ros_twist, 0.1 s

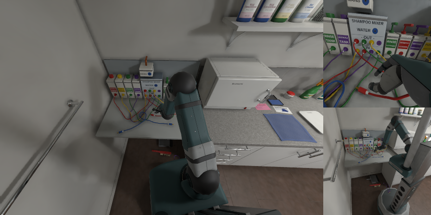R 613 103 923, 32 50 -81, 86 -50 3, 13, tips 15 27 124, 15 67 126, 6 44 74. Base. Head -10 49. Camera 17 160 1661, 64 -11 -76, -17 -99 0

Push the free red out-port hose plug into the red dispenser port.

twist: {linear: {x: 0.003, y: 0.029, z: -0.021}, angular: {x: -0.08, y: 0.02, z: 0.18}}
gripper: {position: 0.013}
thumb: {thumb_x: 0.000, thumb_y: 0.000, thumb_z: 0.000}
index: {index_x: 0.000, index_y: 0.000, index_z: 0.000}
middle: {middle_x: 0.000, middle_y: 0.000, middle_z: 0.000}
cmd_vel: {linear: {x: 0.000, y: 0.000}, angular: {z: 0.00}}
head: {pan: 0.00, tilt: 0.00}
